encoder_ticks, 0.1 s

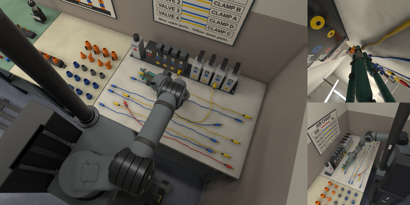R joints -27 -64 93 67 -58 -72 132, -57 569 32, -86 34 -39, 36 -15 -92, 27. Torso joints 876. Base. Camera 304 59 979, -22 35 -91, 90 43 -5
1746,1319,3107,2805,1393,1232,3549,27,876,0,0,2048

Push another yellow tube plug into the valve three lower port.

1737,1320,3123,2794,1406,1236,3540,27,876,0,0,2048
